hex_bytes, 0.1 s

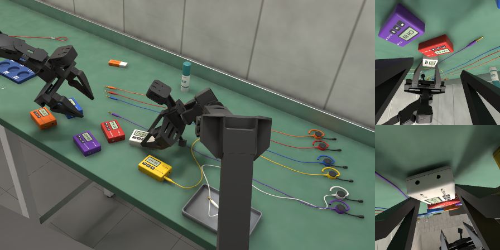R -52 635 747, -70 68 21, -27 2 -96, 47. L -213 573 784, 73 68 -5, 22 -17 96, 64. Camera 659, 5 62 78, 100 -8 0

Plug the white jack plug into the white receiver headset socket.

7FF8008018008008000967AB8048A87FF8067E7089
